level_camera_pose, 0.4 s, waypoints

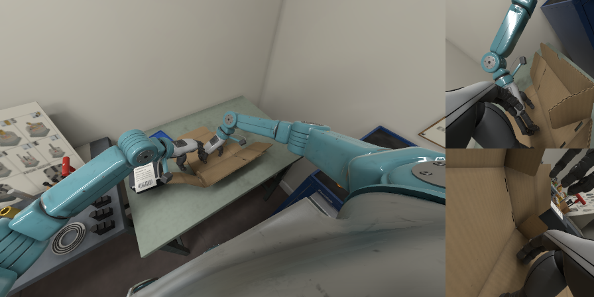R -49 598 413, -3 100 6, -89 0 -46, 64, tips 16 10 124, 22 88 125, 4 89 125. L -111 462 305, 4 99 9, -67 10 -74, 68, tips 15 -5 124, 21 -88 125, 4 -88 125. Base. Head -26 52. Camera 616, 0 79 62, 100 0 0
R488650353497600506411500454064t500500500i500500500m500500500 L472616326504599509433510426068t500500500i500500500m500500500 B500500500 E500500

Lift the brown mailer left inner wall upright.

R489653353498600507411501454069t499496500i499499500 L488630329500600500422500438069t500501500i500499500m500499500
